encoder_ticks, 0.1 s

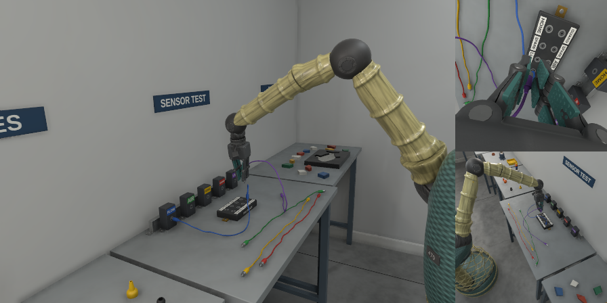R joints 146 -5 -30 94 11 -57 87, 731 -471 185, -7 -18 -98, 90 -43 1, 13. Torso joints 530. Base. Camera 666 799 590, 9 -97 -23, -100 -9 -4
3705,1985,1710,3121,2171,1397,3038,13,530,0,0,2048

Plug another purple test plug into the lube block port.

3644,1966,1688,3117,2147,1435,3057,0,531,0,0,2048
